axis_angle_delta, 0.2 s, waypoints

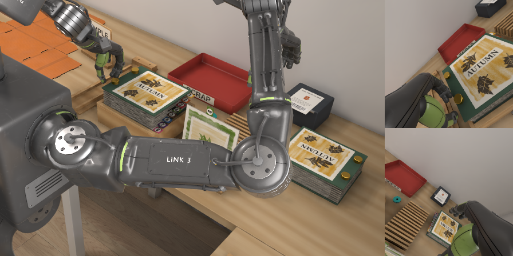R 447 -349 1107, 0 1 -100, 100 -1 0, 96, tips 15 -12 123, 21 106 124, 4 106 125, -13 107 122, -28 104 102. L 424 97 913, 0 3 -100, -100 8 0, 25, tips 14 -26 124, 18 -69 125, 5 -64 125, -10 -43 56, -22 -42 51. Base. Camera -383 -714 1632, 66 43 -62, 59 -80 7

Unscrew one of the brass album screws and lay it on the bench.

right position: 0.0 -0.7 -0.2; rotation: 0.96 0.17 0.23 0.6
left position: -0.1 -1.8 0.0; rotation: -0.03 0.01 -1.00 40.6; gripper: 2.2; thumb: 0.0 -0.1 0.0; index: 0.7 0.5 -0.1; middle: 0.0 -0.3 0.0; ring: 0.0 0.1 0.1; little: 0.0 0.1 0.1
base: 0.0 -0.1 -0.3
